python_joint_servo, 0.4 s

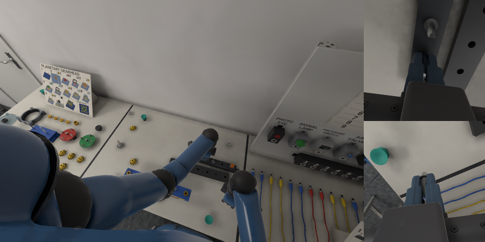R joints -23 -12 122 0 -110 -51, 332 -108 142, 0 0 -100, 96 -28 0, 9. L joints -22 24 60 0 -84 -68, 540 34 43, 0 0 -100, -100 0 0, 9. Torso joints 838. Base. Camera 102 24 908, 59 20 -78, 32 -95 0
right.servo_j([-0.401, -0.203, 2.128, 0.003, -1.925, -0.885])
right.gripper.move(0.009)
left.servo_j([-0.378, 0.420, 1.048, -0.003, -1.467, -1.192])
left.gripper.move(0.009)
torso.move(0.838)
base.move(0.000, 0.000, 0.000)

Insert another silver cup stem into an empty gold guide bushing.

right.servo_j([-0.402, -0.204, 2.130, 0.002, -1.925, -0.884])
right.gripper.move(0.000)
left.servo_j([-0.373, 0.384, 1.195, -0.003, -1.577, -1.197])
left.gripper.move(0.000)
